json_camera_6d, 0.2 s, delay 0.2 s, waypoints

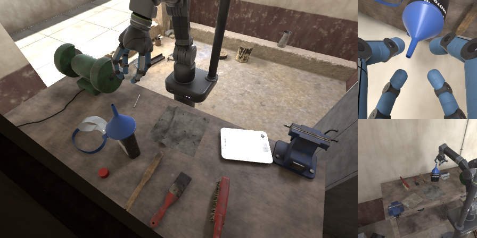R -162 -146 590, -34 78 52, 57 61 -55, 44, tips 0 -30 147, 30 0 146, 0 30 146, -30 0 146. Camera 721, 0 -63 -77
{"arm": {"position": [-0.162, -0.146, 0.590], "rotation": [0.747, -0.115, 0.654, 0.572, 0.613, -0.545], "gripper": 0.044, "thumb": [0.000, -0.030, 0.147], "index": [0.030, 0.000, 0.146], "middle": [0.000, 0.030, 0.146], "ring": [-0.030, 0.000, 0.146]}}

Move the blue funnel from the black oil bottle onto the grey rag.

{"arm": {"position": [-0.197, -0.092, 0.577], "rotation": [0.853, -0.034, 0.521, 0.463, 0.512, -0.723], "gripper": 0.045, "thumb": [0.000, -0.030, 0.147], "index": [0.030, 0.000, 0.146], "middle": [0.000, 0.030, 0.146], "ring": [-0.030, 0.000, 0.146]}}
